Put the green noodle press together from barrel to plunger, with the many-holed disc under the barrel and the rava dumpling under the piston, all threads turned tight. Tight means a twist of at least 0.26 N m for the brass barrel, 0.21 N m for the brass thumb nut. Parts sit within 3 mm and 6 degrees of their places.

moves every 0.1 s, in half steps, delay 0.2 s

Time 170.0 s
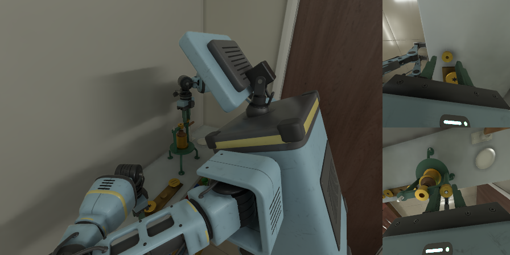C525 R487601474501600501567499574028e562549487 L440651360500600500434500575046e440590283

R502498499500592500500
R502498499500582500500
R500498500500576500504
R501498502501570502504e504482492
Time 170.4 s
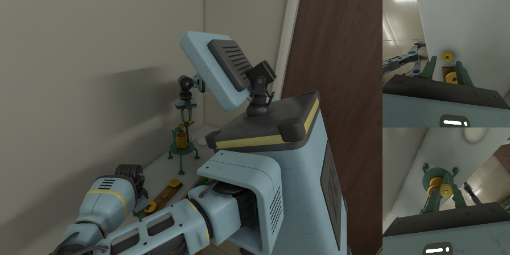C525 R487601474501600501598499517030e563547486 L440651360500600500434500575046e440590283

R501498502500546500500
R500498500500518500500
hold
hold
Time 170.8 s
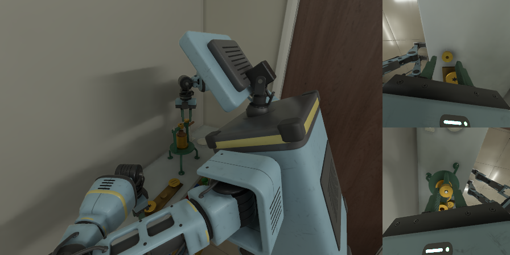C525 R487601474501600501599499484030e563544485 L440651360500600500434500575046e440590283

hold
hold
R500498500500530500500
R500498500498558501500
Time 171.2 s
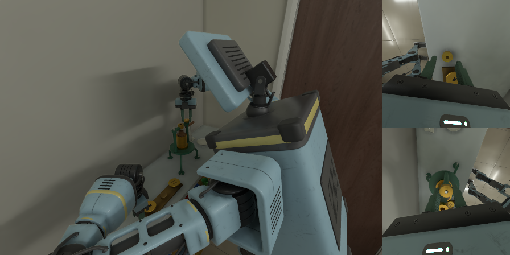C525 R487601474501600501599499484030e563544485 L440651360500600500434500575046e440590283

R500498500498570501500
R500498500500570500504
R500500500501572502504
R500500500501568502500e502480489
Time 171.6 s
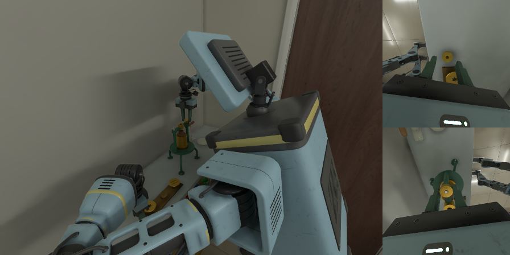C525 R487601474501600501585499447030e563543484 L440651360500600500434500575046e440590283

R500500500500546500504
hold
hold
R500500500500500500504
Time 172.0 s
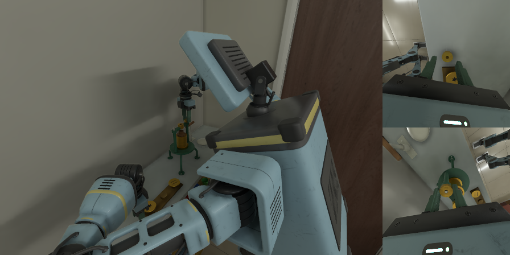C525 R487601474501600501558500419030e563540482 L440651360500600500434500575046e440590283

hold
hold
R500500500500500500510
R500500500500500500507
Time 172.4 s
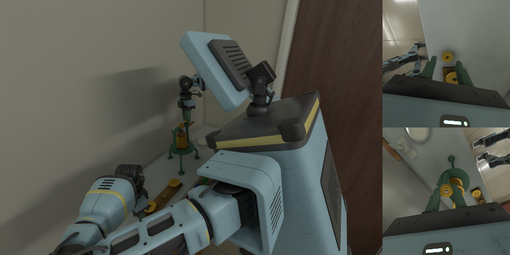C525 R487601474501600501558500419030e563540482 L440651360500600500434500575046e440590283

hold
hold
hold
hold
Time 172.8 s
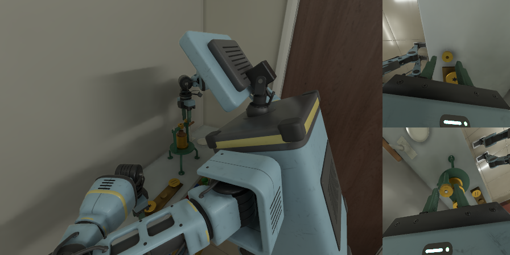C525 R487601474501600501558500419037e563540482 L440651360500600500434500575046e440590283

R500490500 L498506501
R500478500 L498514501
R501462502501496502500 L498522501
R506454506504492502496 L498528501
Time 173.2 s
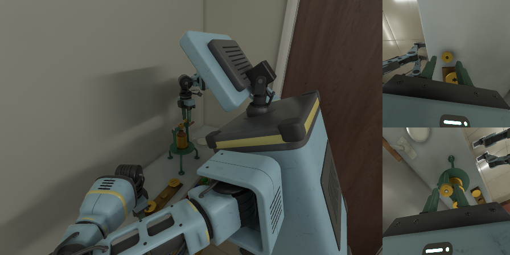C525 R487599474501600501558500419037e563539481 L440652360500600500434500575046e440590283

R510470515508482504500 L498528501
R513496523512472507500 L498526501
R513516527513468508500 L498522501
R515524526513466508500 L501516502500500500493
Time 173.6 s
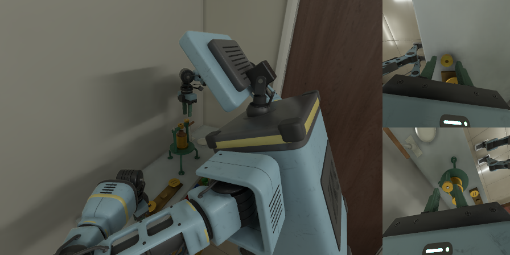C525 R488593477497600506568506427033e567537482 L440658360500600500434500575046e440592284

R515528526514466507500 L500510500
R515528526514468507500 L500504500500500500493
R515528526513468506500
R515528526515468505500 L500498500500500500493
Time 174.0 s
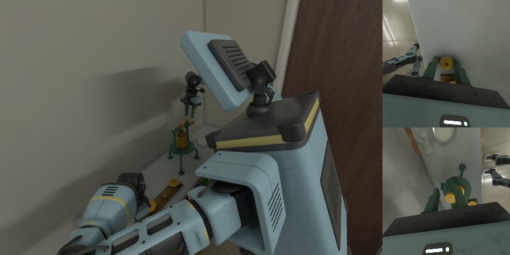C525 R492598483489598514583517447033e574540486 L440661360500600500434500575034e440593284

R515528526516468506500
R515528526516468506500e535534525 L500500500500500500493
R516528528515468505500 L500500500
R514528529517468503500
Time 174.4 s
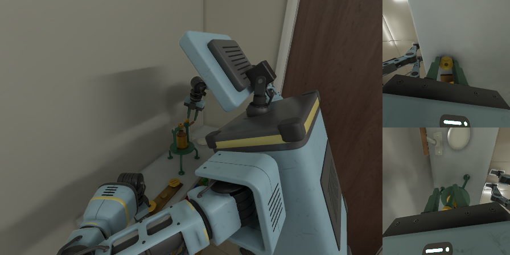C525 R495604488480596521592525471033e581545491 L440661360500600500434500575030e440593284

R513526527518468505500
R515526526518468505500
R515526526517470503500
R515528526518470502500
